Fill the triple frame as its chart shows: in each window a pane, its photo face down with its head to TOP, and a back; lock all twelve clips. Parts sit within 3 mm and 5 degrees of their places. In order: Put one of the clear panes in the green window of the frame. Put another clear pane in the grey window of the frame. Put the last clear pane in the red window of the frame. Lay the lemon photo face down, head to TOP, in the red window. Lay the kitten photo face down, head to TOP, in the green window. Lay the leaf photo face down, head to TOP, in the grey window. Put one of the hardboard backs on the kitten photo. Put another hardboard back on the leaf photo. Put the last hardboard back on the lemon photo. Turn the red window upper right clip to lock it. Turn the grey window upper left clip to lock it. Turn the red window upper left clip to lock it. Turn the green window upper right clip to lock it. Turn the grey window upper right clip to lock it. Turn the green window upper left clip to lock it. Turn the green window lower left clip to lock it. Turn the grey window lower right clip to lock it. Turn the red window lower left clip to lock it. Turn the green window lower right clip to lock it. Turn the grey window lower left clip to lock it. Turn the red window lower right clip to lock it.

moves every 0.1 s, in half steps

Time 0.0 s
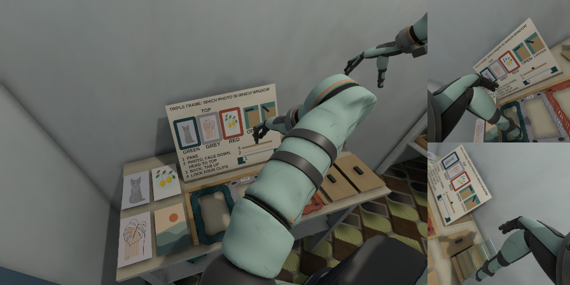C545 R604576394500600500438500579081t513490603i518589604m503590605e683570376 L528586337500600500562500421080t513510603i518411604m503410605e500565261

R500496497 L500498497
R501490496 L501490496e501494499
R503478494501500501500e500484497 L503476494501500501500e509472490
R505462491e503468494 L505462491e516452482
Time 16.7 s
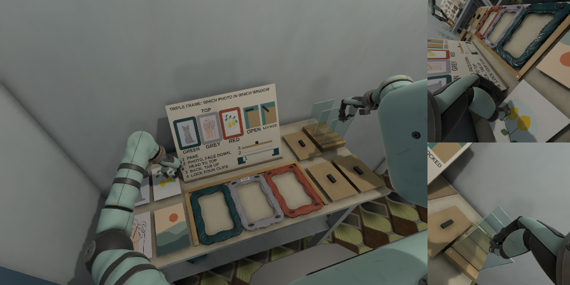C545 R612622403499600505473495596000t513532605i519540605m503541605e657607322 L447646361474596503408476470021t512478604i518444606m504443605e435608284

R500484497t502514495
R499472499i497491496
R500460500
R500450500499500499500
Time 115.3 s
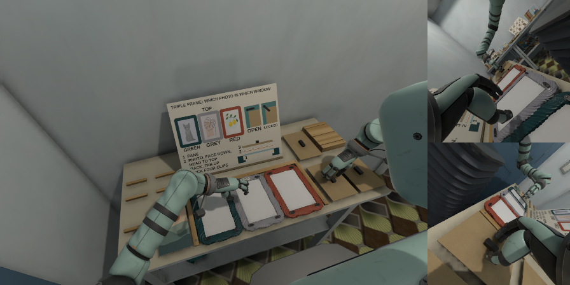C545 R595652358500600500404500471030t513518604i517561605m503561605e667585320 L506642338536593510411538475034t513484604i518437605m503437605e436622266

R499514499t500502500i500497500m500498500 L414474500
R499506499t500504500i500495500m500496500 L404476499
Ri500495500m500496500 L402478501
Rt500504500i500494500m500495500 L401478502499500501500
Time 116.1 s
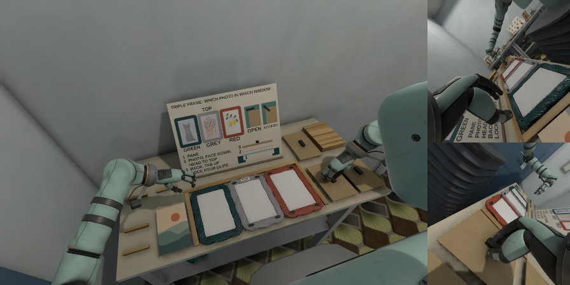C545 R594654358500600501404500471014t513524604i517550605m503552605e666587320 L462633341531594513409533475034t513484604i518437605m503437605e424607260

Rt500503500i500494500m500495500 L411484538508496526500
Rt500499500i501500500m500495500 L424488545509496532500
Ri500501500m500495500 L440492548510496533500
Rt500502500i500497499m500500499 L454494548510496533500
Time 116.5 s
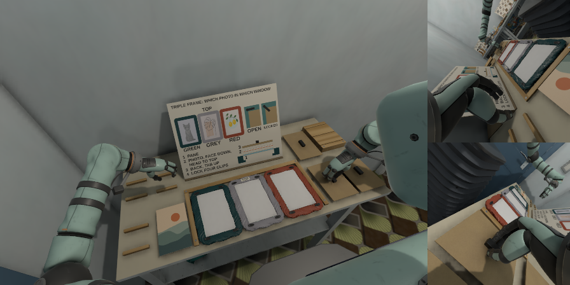C545 R594654358500600501404500471013t513523604i518549605m503548606e666587320 L446632352509598520404514474034t513484604i518437605m503437605e423600267

Rt500507499i500494499 L463496544510496531500
Rt500511498i500492498m500500499 L473498532508496524500
Rm500498499 L485498519506496517500
L493498507
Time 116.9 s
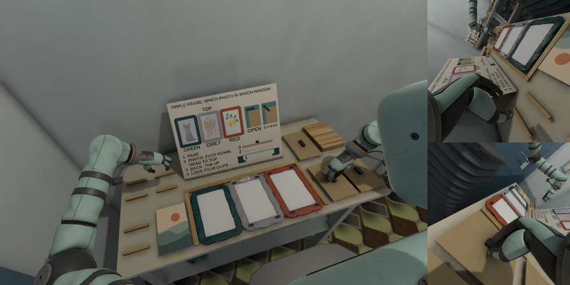C545 R594654358500600501404500471010t513525605i518547606m503548605e666587320 L440632358494597525404501472034t513484604i518437605m503437605e424598272

L499496501502500504500
hold
hold
R501486499 L501498499
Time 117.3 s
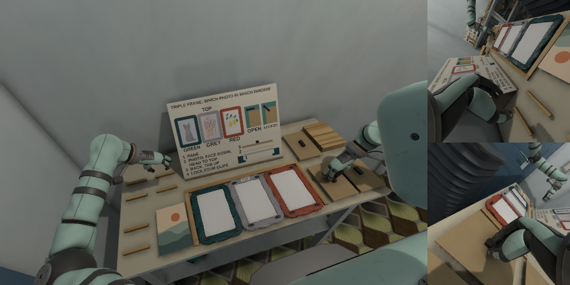C545 R595653358500600500404500471010t513525605i518547606m503549605e666587320 L440631359492597525404500473034t513484604i518437605m503437605e424598272

R500474497
R493464496
R480460492
R455472487499500501500
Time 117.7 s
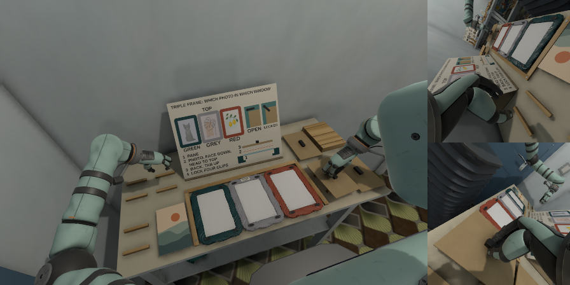C545 R591646357500600501404500471010t512525605i518547606m503549605e667583321 L440632359492597525404500473034t513484604i518437605m503437605e424598272

R428488478496500502500
R408494473t502509497
R398496472497500503500
R394498471
